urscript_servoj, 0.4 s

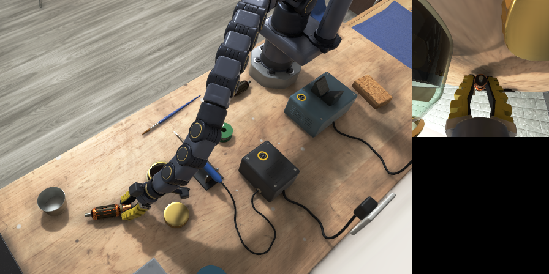R joints -1 31 -14 8 -52 15 -86, 631 118 23, 56 -32 -76, 50 86 1, 17. Camera 767 458 852, -41 -38 -83, -76 65 8
servoj([-0.0194, 0.5339, -0.2442, 0.1391, -0.9068, 0.2664, -1.5088])
rq_move(204)

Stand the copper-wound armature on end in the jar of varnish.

servoj([-0.0423, 0.5296, -0.2028, 0.1186, -0.6647, 0.2767, -1.7415])
rq_move(234)
